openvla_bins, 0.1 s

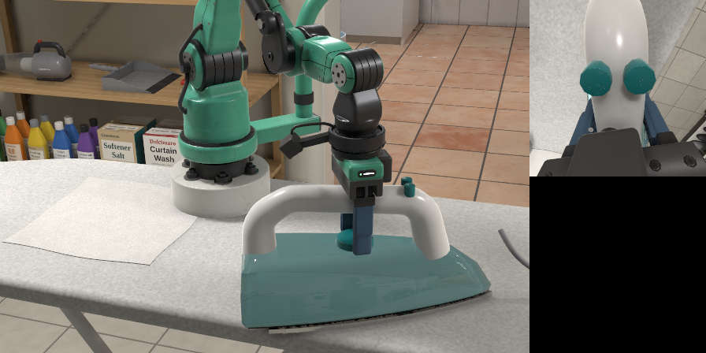R 98 60 821, 4 91 40, 16 39 -91, 41. Camera 1360, -4 -91 -41

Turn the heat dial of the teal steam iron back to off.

128 128 128 128 123 126 114
